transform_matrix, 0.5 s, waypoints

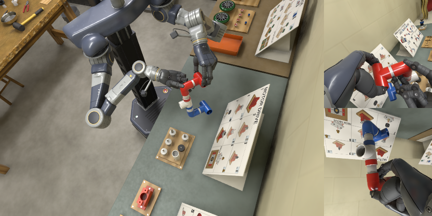R 510 -63 339, 89 4 45, 34 59 -73, 33, tips 16 22 124, 24 66 125, 6 73 125, -10 43 56, -22 42 51. L 534 -2 353, 19 -37 -91, -91 27 -31, 51, tips 14 -14 124, 24 -80 125, 7 -81 126, -10 -43 55, -22 -42 50. Base. Camera 886 -389 1072, -45 22 -87, 68 72 -16
right matrix: 0.294 0.338 0.894 0.510 -0.803 0.595 0.040 -0.063 -0.518 -0.730 0.446 0.339; gripper: 0.033; thumb: 0.016 0.022 0.124; index: 0.024 0.066 0.125; middle: 0.006 0.073 0.125; ring: -0.010 0.043 0.056; little: -0.022 0.042 0.051
left matrix: -0.363 -0.912 0.193 0.534 -0.887 0.274 -0.371 -0.002 0.286 -0.306 -0.908 0.353; gripper: 0.051; thumb: 0.014 -0.014 0.124; index: 0.024 -0.080 0.125; middle: 0.007 -0.081 0.126; ring: -0.010 -0.043 0.055; little: -0.022 -0.042 0.050
base: 0.000 0.000 0.000

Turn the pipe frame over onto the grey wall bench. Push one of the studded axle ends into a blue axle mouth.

right matrix: 0.297 0.330 0.896 0.510 -0.799 0.600 0.044 -0.060 -0.523 -0.729 0.441 0.341; gripper: 0.018; thumb: 0.016 0.053 0.114; index: 0.023 0.054 0.122; middle: 0.005 0.058 0.120; ring: -0.011 0.042 0.056; little: -0.021 0.041 0.051
left matrix: -0.370 -0.909 0.189 0.536 -0.883 0.281 -0.376 0.005 0.288 -0.306 -0.907 0.353; gripper: 0.036; thumb: 0.018 -0.044 0.118; index: 0.022 -0.063 0.123; middle: 0.005 -0.058 0.118
